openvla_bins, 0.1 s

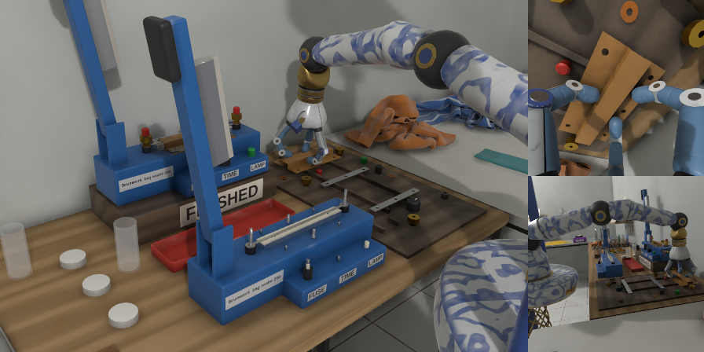R 88 -43 1266, -10 87 49, -64 -43 63, 44, tips 0 -30 133, 26 15 132, -26 15 133. Base. Camera 528, 3 -90 -43

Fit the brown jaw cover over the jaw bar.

128 128 128 128 128 128 80 128 128 128 128 128 128 128 128 128 128 128 128
